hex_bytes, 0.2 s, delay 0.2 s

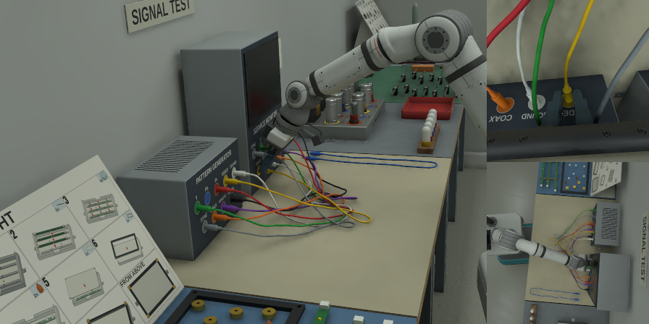R 18 569 1589, -46 87 18, -37 0 -93, 16. Camera 631, -2 33 94, 100 7 0

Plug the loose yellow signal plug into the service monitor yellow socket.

7FD7FD71F800800800DB9
